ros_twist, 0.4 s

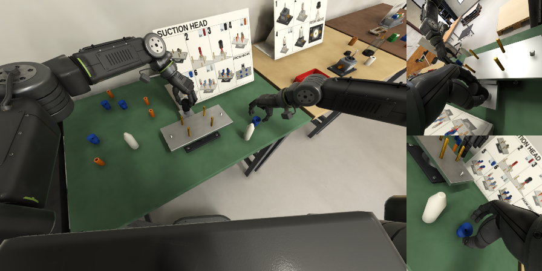R 495 -246 50, 0 0 -100, 74 68 0, 41, tips 13 12 104, 20 66 106, 5 67 105, -8 34 55, -18 33 50. L 541 36 92, 0 1 -100, 40 92 1, 23, tips 16 -23 104, 21 -59 105, 6 -59 105, -8 -34 48, -18 -34 43. Base. Camera 123 -6 505, 54 -3 -84, -7 -100 0

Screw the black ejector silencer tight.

right_twist: {linear: {x: 0.001, y: 0.000, z: -0.001}, angular: {x: 0.00, y: 0.00, z: 0.00}}
right_gripper: {position: 0.041}
right_thumb: {thumb_x: 0.000, thumb_y: 0.000, thumb_z: 0.000}
right_index: {index_x: 0.000, index_y: 0.000, index_z: 0.000}
right_middle: {middle_x: 0.000, middle_y: 0.000, middle_z: 0.000}
right_ring: {ring_x: 0.000, ring_y: 0.000, ring_z: 0.000}
right_little: {little_x: 0.000, little_y: 0.000, little_z: 0.000}
left_twist: {linear: {x: -0.001, y: 0.001, z: 0.001}, angular: {x: 0.01, y: -0.02, z: 1.30}}
left_gripper: {position: 0.029}
left_thumb: {thumb_x: 0.004, thumb_y: 0.018, thumb_z: 0.002}
left_index: {index_x: 0.002, index_y: -0.014, index_z: 0.000}
left_middle: {middle_x: 0.000, middle_y: -0.015, middle_z: 0.001}
left_ring: {ring_x: 0.000, ring_y: 0.003, ring_z: 0.000}
left_little: {little_x: 0.000, little_y: 0.000, little_z: 0.000}
cmd_vel: {linear: {x: 0.000, y: 0.000}, angular: {z: 0.000}}
